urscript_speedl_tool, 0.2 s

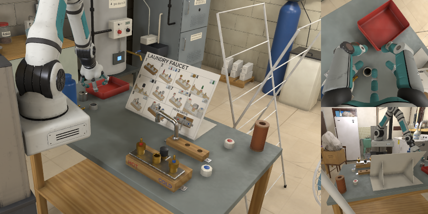R -281 641 1497, 5 82 57, 76 34 -55, 64, tips 0 -40 147, 38 -12 147, 24 32 147, -23 32 146, -38 -13 147. Base. Camera 1609, 3 45 89, 100 -6 0

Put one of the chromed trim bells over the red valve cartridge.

speedl(in_tool([-0.021, -0.109, 0.026, -0.32, -0.56, -0.21]), a=5)
rq_move(152)
set_thumb([0.000, 0.000, 0.000])
set_index([0.000, 0.000, 0.000])
set_middle([0.000, 0.000, 0.000])
set_ring([0.000, 0.000, 0.000])
set_little([0.000, 0.000, 0.000])
set_base([0.000, 0.000, 0.00])
